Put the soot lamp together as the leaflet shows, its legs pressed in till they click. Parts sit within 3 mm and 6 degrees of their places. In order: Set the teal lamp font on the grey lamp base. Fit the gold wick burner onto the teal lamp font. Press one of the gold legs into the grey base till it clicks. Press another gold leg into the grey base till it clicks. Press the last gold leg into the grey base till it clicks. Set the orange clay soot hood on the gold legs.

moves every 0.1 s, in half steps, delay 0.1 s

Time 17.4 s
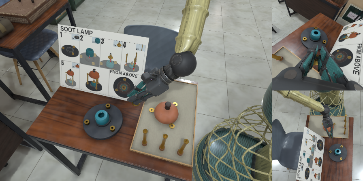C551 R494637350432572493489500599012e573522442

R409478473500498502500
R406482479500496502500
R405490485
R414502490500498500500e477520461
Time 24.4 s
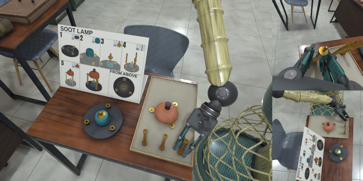C551 R539650305451570448427500569013e562541434

hold
hold
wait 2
R500482498
R500460498e513456496
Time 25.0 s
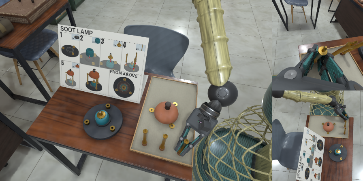C551 R539650305451571449427500569011e562541434

R495432493500506500500e521428487
R488412486498512500500e527414476
R478406478500520500500e526410460
R462410475500526500500e523418449
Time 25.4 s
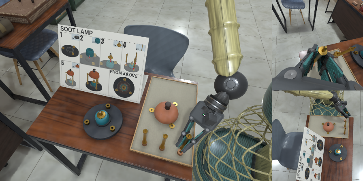C551 R537634303448570451432500573011e566528432

R438428483502528500500e517438454
R415446497500528500500e512460466
R402464511500524502500
R399474518500520502500
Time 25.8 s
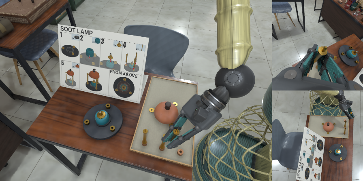C551 R522620301439571464449500586011e570513422

R398482522500516502500
R398488524500514500500
R399492528500514500500
R399494530502514502500e491508482
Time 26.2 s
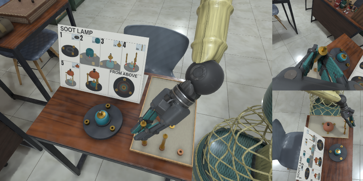C551 R499617305436571471459500591011e570513420

R401500533502516502500e489510480
R401504533500516502500
R402508535500516502500
R404514537500516500500
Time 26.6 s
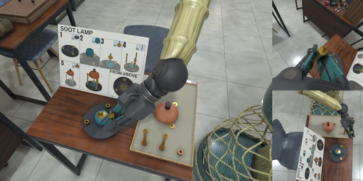C551 R477617312432571479470500596011e568516416

R407520540502516500500
R411528545502516502500
R416540548500516502500
R422550551500518502500
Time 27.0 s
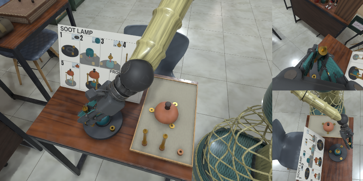C551 R456622321430571488482499598011e563524413

R428556548502516502500e475554481
R440562542502514502500e477554480
R463554526502510500500
R483540515
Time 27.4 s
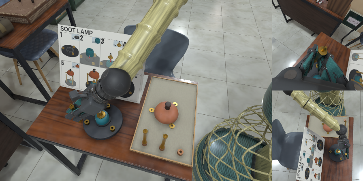C551 R441634330429571496493499600011e558536409

R495522505
R500514500500500502500
hold
R502502500
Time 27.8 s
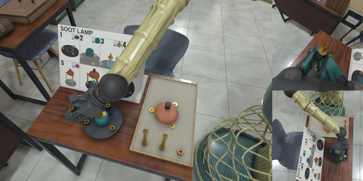C551 R440639331429570497495499600011e556541408

hold
hold
R500500500
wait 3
R513506517
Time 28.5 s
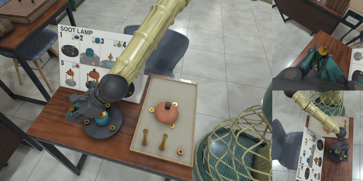C551 R440639331429570497494499600011e556541408

R523514531
R519516528
R511518518
R505516505
